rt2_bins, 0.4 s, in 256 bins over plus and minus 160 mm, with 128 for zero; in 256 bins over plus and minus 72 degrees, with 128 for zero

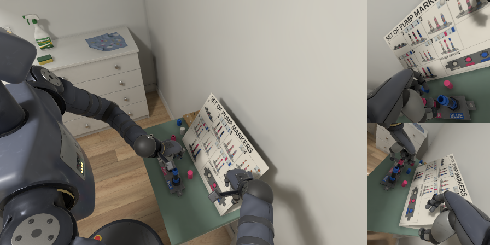R 519 -158 203, 0 0 -100, 34 94 0, 45, tips 15 16 124, 23 77 125, 6 77 125, -10 40 66, -22 40 60. L 406 74 134, 0 0 -100, -94 -35 0, 11, tips 18 -29 106, 18 -65 108, 6 -43 74, -10 -41 63, -22 -40 58. Camera 243 -423 929, 26 63 -73, 91 -41 -3

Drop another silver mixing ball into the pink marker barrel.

0 128 128 128 128 128 128 134 128 128 128 128 128 128 128 128 128 128 128 128 128 128 128 154 189 132 128 128 134 225 128 128 128 128 128 128 128 128 128 128 129 129 129 129 129
